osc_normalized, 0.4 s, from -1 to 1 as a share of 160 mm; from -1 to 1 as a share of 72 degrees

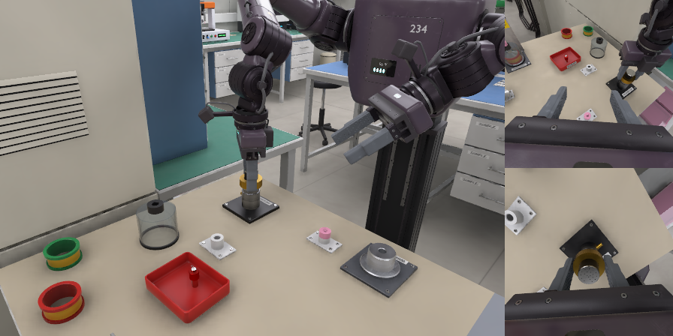R 526 -135 73, 1 0 -100, -68 -73 -1, 47. L 522 70 205, 55 -59 -59, -73 -69 0, 70. Base. Camera 1053 309 437, -69 -57 -44, -64 77 1

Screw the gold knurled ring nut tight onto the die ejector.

[0.002, -0.001, 0.000, 0.003, 0.001, -0.639, 0.37, 0.000, 0.000, 0.000, 0.000, 0.000, 0.000, -0.26, 0.000, 0.000, 0.000]
